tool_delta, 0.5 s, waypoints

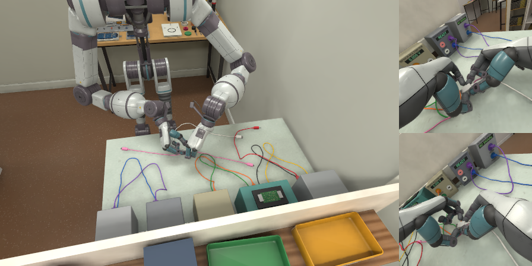R -27 897 658, 86 47 -21, -34 21 -92, 2, tips 21 42 153, 24 73 155, 9 56 78. L 1 905 649, -13 99 6, 36 -1 93, 13, tips 24 -34 133, 26 -80 135, 9 -55 82. Base. Camera 943, 3 76 65, 100 -4 0

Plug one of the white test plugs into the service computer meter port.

R502503498500500500498t503521493i504478491m500500500 L487503479500500500499t500498500i500498500m500501510 B500500500
